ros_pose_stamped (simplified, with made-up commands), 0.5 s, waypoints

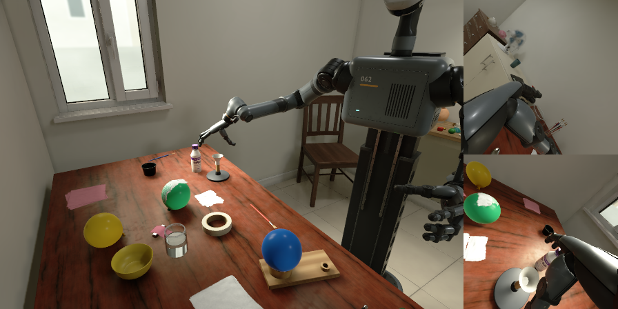R 331 -637 172, -1 3 -100, 67 -74 -2, 96, tips 17 -36 107, 32 130 107, 6 130 108, -20 125 107. L 508 213 327, 69 -72 0, -72 -69 4, 96, tips 17 13 122, 29 -106 124, 6 -107 125, -18 -107 121. Base. Camera 1113 277 648, -64 -66 -40, -72 70 -1
right_pose: {position: {x: 0.3306, y: -0.6367, z: 0.1720}, orientation: {x: -0.934, y: -0.357, z: -0.001, w: 0.013}}
right_gripper: {position: 0.0960}
right_thumb: {thumb_x: 0.0166, thumb_y: -0.0359, thumb_z: 0.1068}
right_index: {index_x: 0.0318, index_y: 0.1296, index_z: 0.1066}
right_middle: {middle_x: 0.0056, middle_y: 0.1305, middle_z: 0.1077}
right_ring: {ring_x: -0.0199, ring_y: 0.1252, ring_z: 0.1069}
left_pose: {position: {x: 0.5081, y: 0.2126, z: 0.3273}, orientation: {x: 0.658, y: -0.263, z: 0.643, w: 0.291}}
left_gripper: {position: 0.0960}
left_thumb: {thumb_x: 0.0168, thumb_y: 0.0126, thumb_z: 0.1220}
left_index: {index_x: 0.0291, index_y: -0.1059, index_z: 0.1235}
left_middle: {middle_x: 0.0056, middle_y: -0.1069, middle_z: 0.1246}
left_ring: {ring_x: -0.0180, ring_y: -0.1070, ring_z: 0.1210}
base: {forward: 0.0000, left: 0.0000, turn_left: 0.000}

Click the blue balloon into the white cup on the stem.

right_pose: {position: {x: 0.3548, y: -0.5874, z: 0.1669}, orientation: {x: -0.924, y: -0.382, z: -0.005, w: 0.023}}
right_thumb: {thumb_x: 0.0167, thumb_y: -0.0317, thumb_z: 0.1108}
right_index: {index_x: 0.0315, index_y: 0.1244, index_z: 0.1105}
right_middle: {middle_x: 0.0056, middle_y: 0.1273, middle_z: 0.1103}
right_ring: {ring_x: -0.0201, ring_y: 0.1259, ring_z: 0.1084}
left_pose: {position: {x: 0.5081, y: 0.2128, z: 0.3274}, orientation: {x: 0.658, y: -0.263, z: 0.643, w: 0.291}}
